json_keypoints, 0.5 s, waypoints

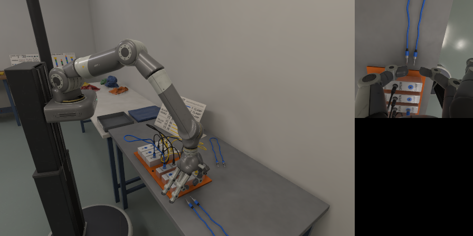R 579 -414 968, 3 -9 -100, -93 -37 0, 24, tips 0 -25 158, 30 125 157, 0 23 160, -30 124 158. Base. Camera 325 -1071 1619, 24 88 -41, 97 -26 3
{"arm": {"points": [574.9, -403.6, 1087.9, 599.4, -405.7, 968.4, 558.1, -422.0, 968.5], "thumb": [0.0, -24.9, 157.8], "index": [30.3, 124.6, 156.7], "middle": [0.0, 22.7, 160.0], "ring": [-30.3, 123.9, 157.8]}, "base": [0.0, 0.0, 0.000]}

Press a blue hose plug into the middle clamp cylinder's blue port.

{"arm": {"points": [604.9, -402.3, 1056.7, 626.0, -395.4, 936.7, 584.7, -411.4, 936.7], "thumb": [0.0, -25.7, 157.7], "index": [30.3, 125.1, 156.7], "middle": [0.0, 23.4, 159.8], "ring": [-30.3, 125.0, 157.1]}}
